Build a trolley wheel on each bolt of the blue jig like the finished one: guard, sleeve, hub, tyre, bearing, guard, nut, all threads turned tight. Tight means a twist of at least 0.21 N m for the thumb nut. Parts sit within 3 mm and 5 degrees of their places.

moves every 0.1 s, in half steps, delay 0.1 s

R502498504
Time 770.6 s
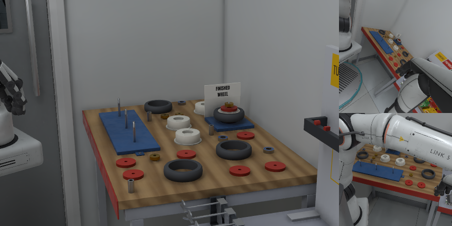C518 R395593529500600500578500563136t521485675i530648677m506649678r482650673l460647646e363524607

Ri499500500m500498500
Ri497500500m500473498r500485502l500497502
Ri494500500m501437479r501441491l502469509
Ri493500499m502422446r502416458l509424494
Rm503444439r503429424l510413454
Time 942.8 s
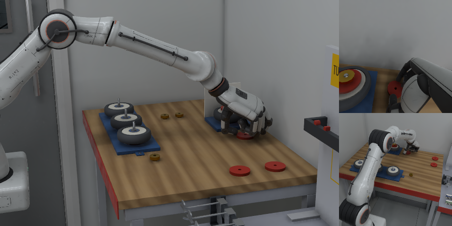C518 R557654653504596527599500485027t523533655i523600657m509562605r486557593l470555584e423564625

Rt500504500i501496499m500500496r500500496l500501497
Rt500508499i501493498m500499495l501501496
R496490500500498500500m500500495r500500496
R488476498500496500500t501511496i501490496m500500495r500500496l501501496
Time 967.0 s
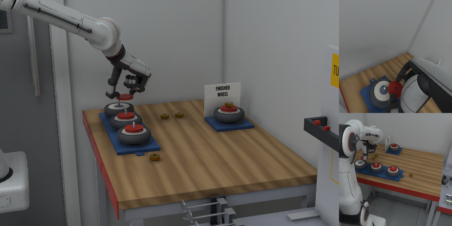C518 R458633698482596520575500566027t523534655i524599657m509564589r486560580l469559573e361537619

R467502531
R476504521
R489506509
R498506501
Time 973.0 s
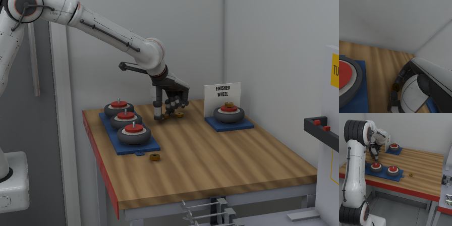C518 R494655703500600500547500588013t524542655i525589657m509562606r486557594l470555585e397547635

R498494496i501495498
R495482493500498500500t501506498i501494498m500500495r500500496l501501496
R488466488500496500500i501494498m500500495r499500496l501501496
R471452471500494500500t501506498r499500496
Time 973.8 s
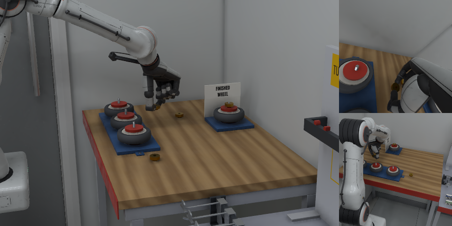C518 R485643693501600500540499591010t524543654i525588656m509562595r486558585l470557576e385541628

R438456435499486503500
R439464437499488503500i501494498m500501497l500501498
R445474441498488505500m500502498r499502498l500501498
R458492457498490505500
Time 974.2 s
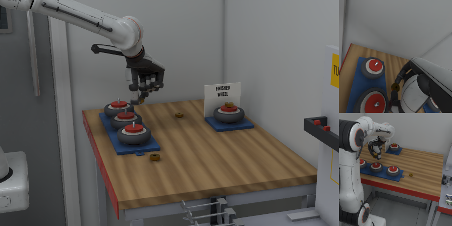C518 R473634680502600501531498595010t524543654i525588656m509562591r486558581l469558573e371538622

R476506473
R489510489
R497504497499498503500
hold
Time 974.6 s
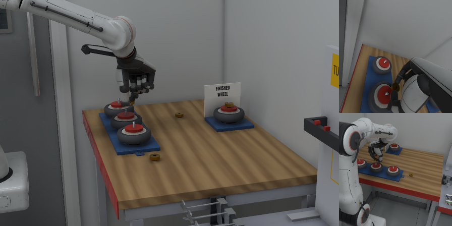C518 R466634674501600500527499596011t524543654i525588656m509564589r486560580l469559572e366537620

R499498498
R497498497
R488500488
R478502479499500498500
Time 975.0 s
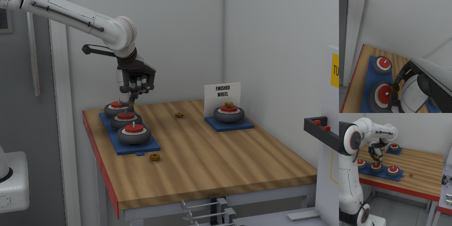C518 R466634673500600500526500596011t524543654i525588656m509564589r486560580l469559572e367537620

R481504480
R489506489
R496510495500500500500
R499510498
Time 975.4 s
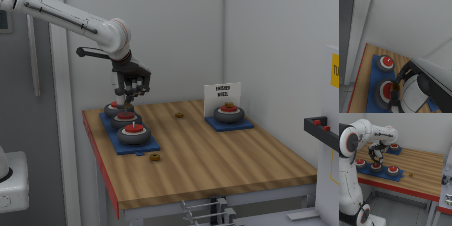C518 R463635670501600500526500596011t524543654i525588656m509564589r486560580l469559572e363537619

R499514498
R499518498
R499512498
hold
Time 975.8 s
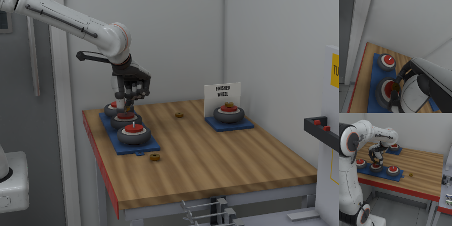C518 R463638670501600500526500596011t524543654i525588656m509564589r486560580l469559572e364537620

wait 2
R499498498t501503499i500496499
R496498500502502499500t501500500i500499500
R481498501506502500500t500499500i500501500
R467498503508498499500t500498500i500502500
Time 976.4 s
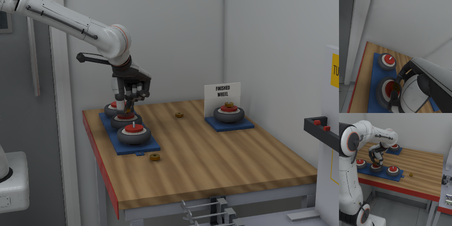C518 R463639670501600500527499596012t524543655i525588657m509564589r486560580l469559572e364537620

R467500494506498500500t500497500i500502499
R484500483i500504500m500499505r500499502l501498503
R532498472i499503500m500498510r500499505l500498504
R573500472m500498511r500499505l501497508
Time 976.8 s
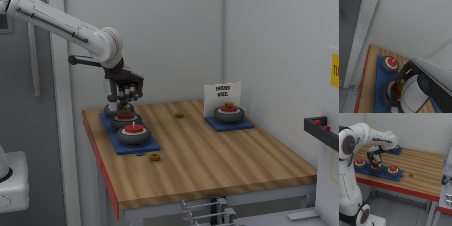C518 R457639669502600505526495596016t524541655i525591657m509563590r486560580l469559572e359537619

R573500504m500500508r500498509
R534502540i500494498m500500504l501499505
R469498552m500500503r500499506
R422498532i500499500m500500503l501500502
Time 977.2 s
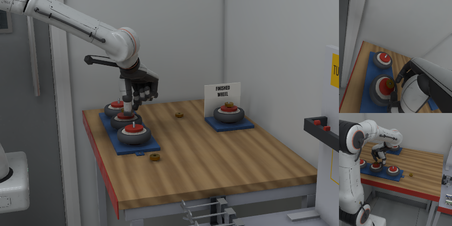C518 R469639671500600504526496596017t524540655i524593657m509562602r486557590l469556580e371538620

R423498491t505504500r500500502l501500503
R463500459t506509498
R531500448t502503499r500500501
R577500466t500501500r500500501l500500501
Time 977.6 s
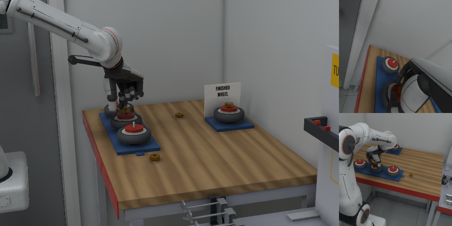C518 R457639670502600505526495596016t524540655i524593657m509562604r486557593l470556584e359537619

R576500505t499499500m500500501
R535502542i500493497
R469500552i500499499
R422498532
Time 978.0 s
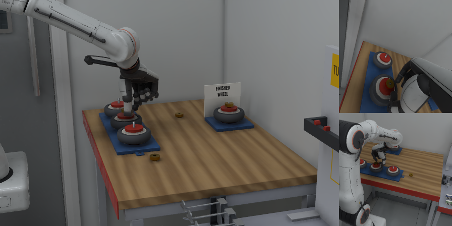C518 R469639671500600504526496596015t524541654i524593657m509562605r486557594l470555584e371538620

R423496491t504503500
R462500460t507508498
R531500448
R577500466t500501500
